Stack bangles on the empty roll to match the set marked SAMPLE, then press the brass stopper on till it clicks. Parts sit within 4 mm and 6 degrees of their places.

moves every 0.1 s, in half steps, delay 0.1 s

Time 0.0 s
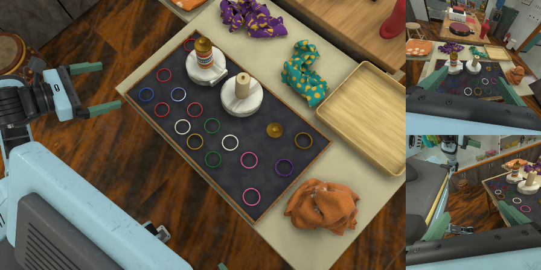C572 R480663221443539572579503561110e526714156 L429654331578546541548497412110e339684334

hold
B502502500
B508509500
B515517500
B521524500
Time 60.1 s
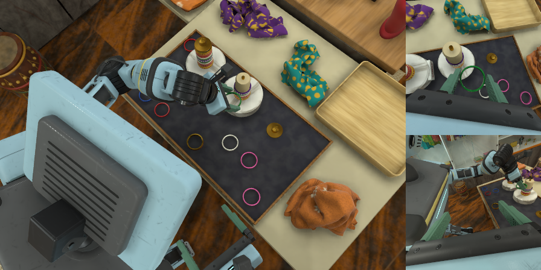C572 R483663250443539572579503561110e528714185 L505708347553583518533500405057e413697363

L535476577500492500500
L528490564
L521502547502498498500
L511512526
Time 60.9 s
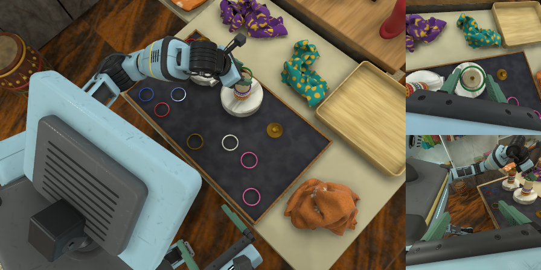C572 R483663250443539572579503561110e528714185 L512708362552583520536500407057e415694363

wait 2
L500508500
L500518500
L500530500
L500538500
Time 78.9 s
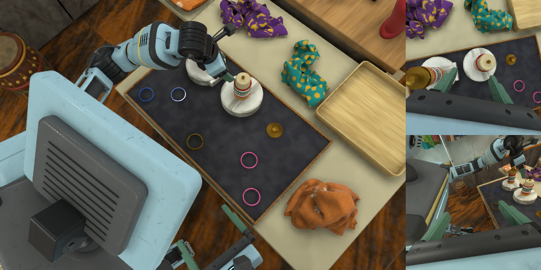C572 R483663250443539572579503561110e528714185 L494703369539591512530500405072e405688368

L421468557500524498500
L424484563500528498500
L430504570500528498500
L437520575500530498500
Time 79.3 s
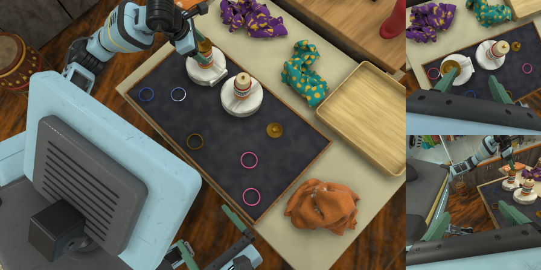C572 R483663250443539572579503561110e528714185 L479698381542591505513500401072e392687371

L447538577500530498500
L457550575499530496500
L466562571499530496500
L474570568502530498500
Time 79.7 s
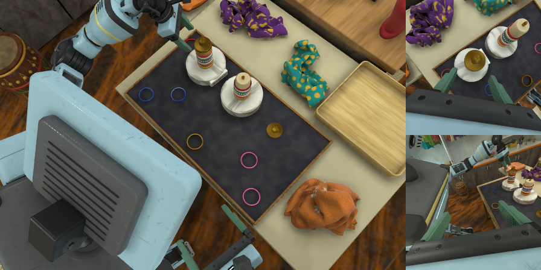C572 R483663250443539572579503561110e528714185 L468707397544590494489499401072e380688372

L483578564502528498500
L491584561501526496500
L494586556502522498500
L497584549502518498500
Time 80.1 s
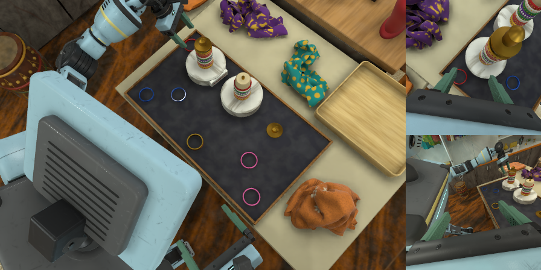C572 R483663250443539572579503561110e528714185 L464728413544588484467499406072e384693371

L501574538502512500500
L505560528
L505540517502502500500
L501526508
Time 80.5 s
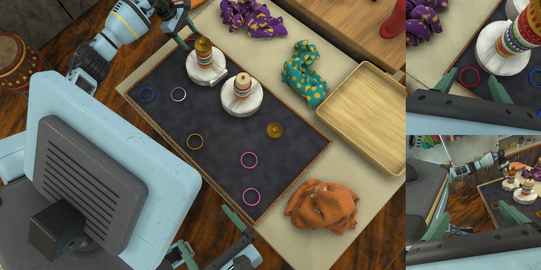C572 R483663250443539572579503561110e528714185 L464740419543588482462500408072e391695370

L500512502
hold
hold
hold
hold
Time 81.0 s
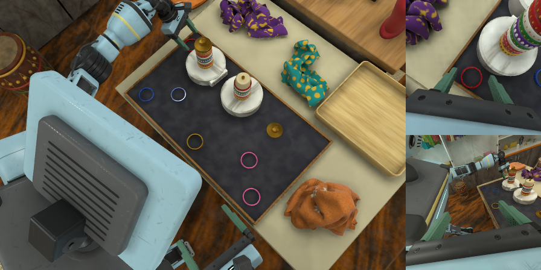C572 R483663250443539572579503561110e528714185 L464743420544588482461500408072e392696369

L500512500
L500526500
L502530500
L502526502
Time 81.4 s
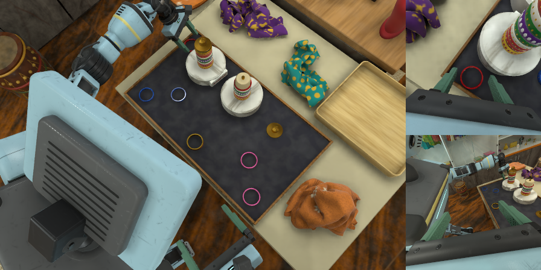C572 R483663250443539572579503561110e528714185 L464746419544588482461500408072e393697369

L500520500
L500514500
hold
hold
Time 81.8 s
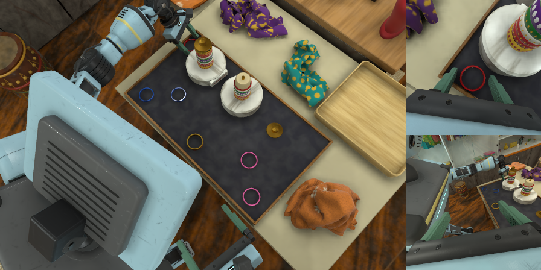C572 R483663250443539572579503561110e528714185 L465750420544588482461500408072e394698368

L500500500500500500478
hold
hold
hold
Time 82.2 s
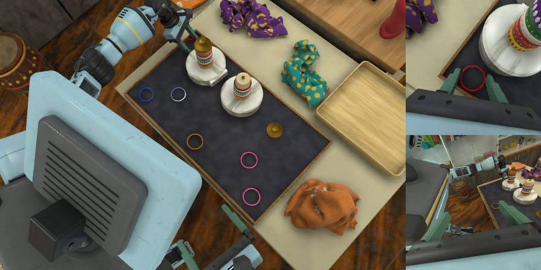C572 R483663250443539572579503561110e528714185 L464750420544588482461500408058e394698368

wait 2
L500488500500500500490
L500472498
L501446496500498500500
L502424491500496500500
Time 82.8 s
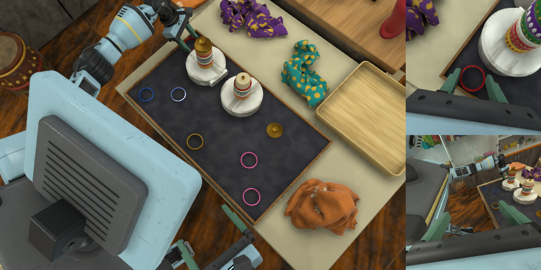C572 R483663250443539572579503561110e528714185 L465747419544588482462500408057e393697369

L503410485500492500500
L507406480498486500500
L512402477498482500500
L517404472500480500500
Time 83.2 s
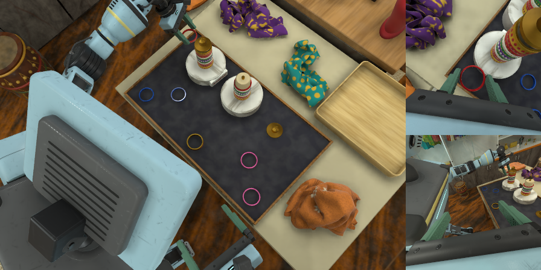C572 R483663250443539572579503561110e528714185 L466726416545588486470500405057e387691371

L522408465500478500500
L526414463498478500500
L532418455498476500500
L539426448500474500500
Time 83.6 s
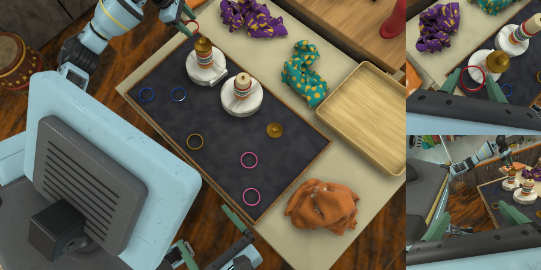C572 R483663250443539572579503561110e528714185 L471706408546588494486500401057e387685372

L546438443500474500500
L553452437500474500500
L560470430500474500500
L562482429500476498500e551504491
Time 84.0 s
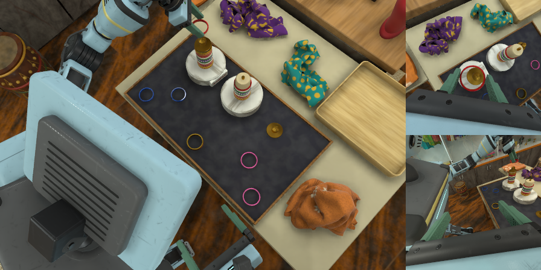C572 R483663250443539572579503561110e528714185 L482693395547588504507501400057e395682372

L564498429498476498500
L566512429498478500500
L566524429500480500500
L563532433500480500500
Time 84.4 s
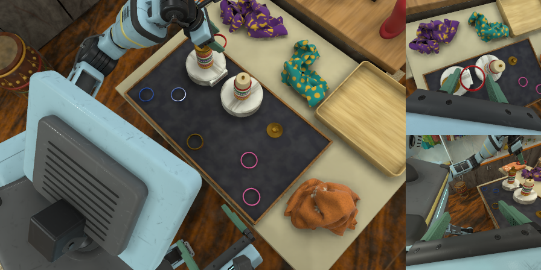C572 R483663250443539572579503561110e528714185 L495693381546588510522500403057e404684369

L558540438500484500500
L553544445500488500500
L543540455500492500500
L531534470
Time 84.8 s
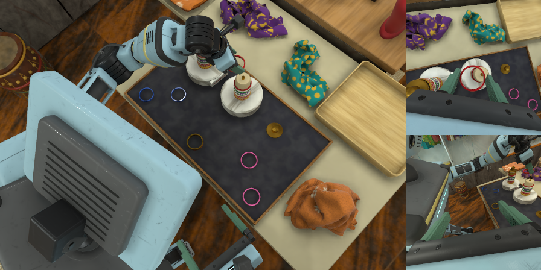C572 R483663250443539572579503561110e528714185 L509703366544589516535500406057e417688363

L517528485
L505520495
L500510498
hold
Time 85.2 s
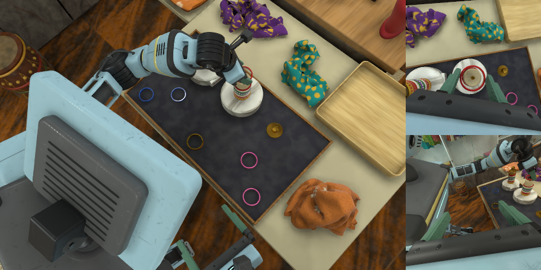C572 R483663250443539572579503561110e528714185 L512708363544588517536500407057e419690362

hold
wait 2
L500508500
L500518500
L500528500
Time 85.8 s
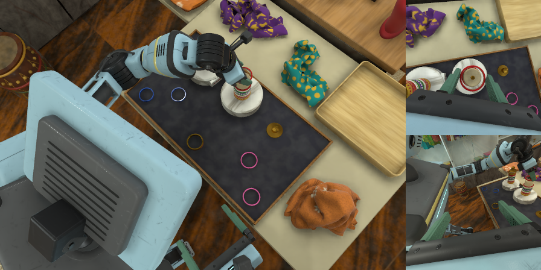C572 R483663250443539572579503561110e528714185 L512709362544588517536500407057e418691362

L500532502
L500534500
L500532500
L500522500
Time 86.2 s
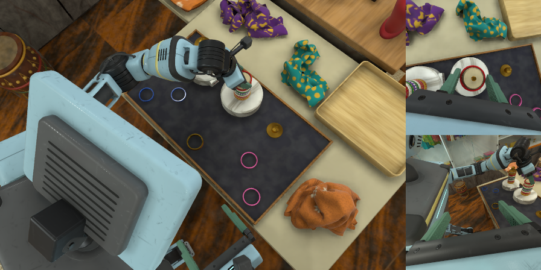C572 R483663250443539572579503561110e528714185 L512715362544588517536500407057e417694362

L500510500500500500515
L500504500
hold
hold
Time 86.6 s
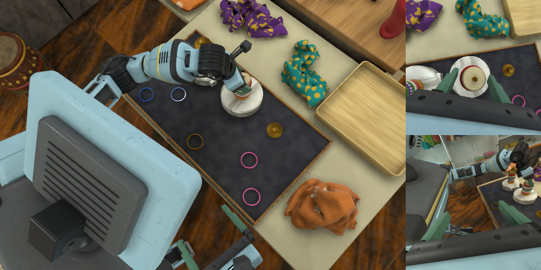C572 R483663250443539572579503561110e528714185 L512719362544588517536500407072e416695362

hold
hold
L496490499
L489482494
L479482486
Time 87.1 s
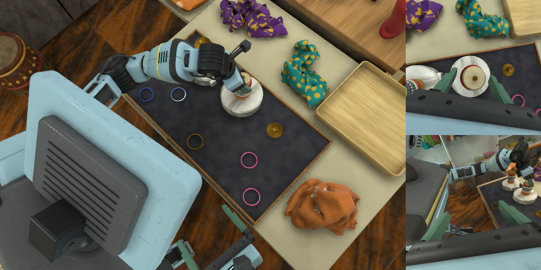C572 R483663250443539572579503561110e528714185 L511717362544588517536500407072e416695362

L467492476
L452510460500504500500
L441526446500510502500
L435534437499514504500
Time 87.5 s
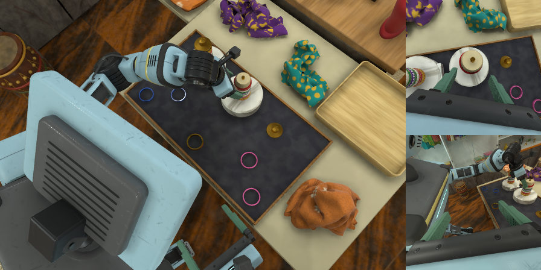C572 R483663250443539572579503561110e528714185 L503717355544588516534500406072e411696364

L437538434499518504500
L439542434499522504500
L439546432499526506500
L439546432499526506500
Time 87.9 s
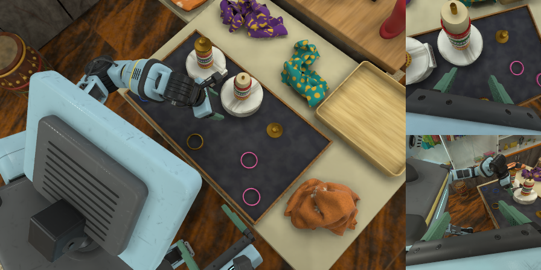C572 R483663250443539572579503561110e528714185 L488725341544590509519501402072e400702365

L441546436499522506500
L444546437499520504500
L451544442499518504500
L459538453499512504500
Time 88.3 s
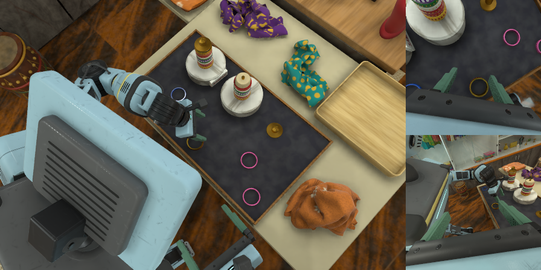C572 R483663250443539572579503561110e528714185 L474736325541591501501501400072e390708365

L469534463498506502500
L484526481
L495518493
L498510498
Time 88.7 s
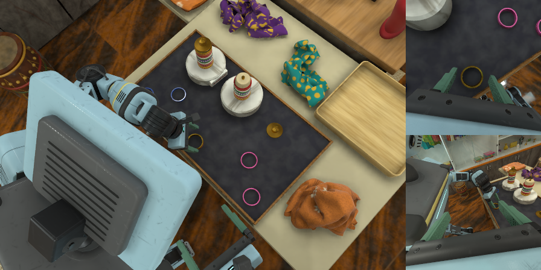C572 R483663250443539572579503561110e528714185 L470742320540591500499500400072e388711364

L500504500
hold
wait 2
L500512502
L500524502
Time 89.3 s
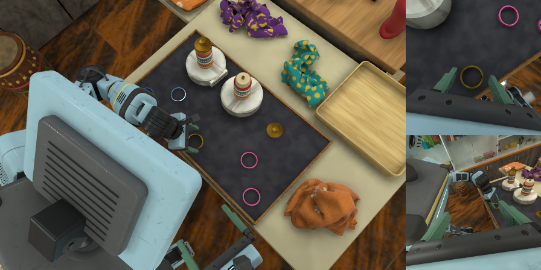C572 R483663250443539572579503561110e528714185 L470742320540592500499500400072e387712364

L500526502
L500524502
L500520500
L500512500
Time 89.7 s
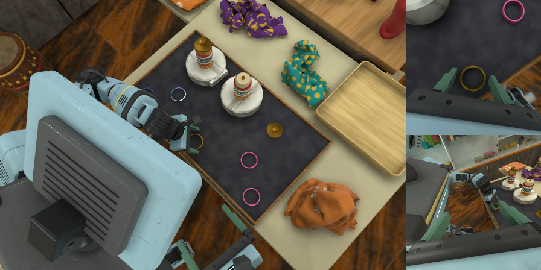C572 R483663250443539572579503561110e528714185 L470748320540592499499500400072e386714363

L500506500
hold
hold
L500500500500500500478
hold
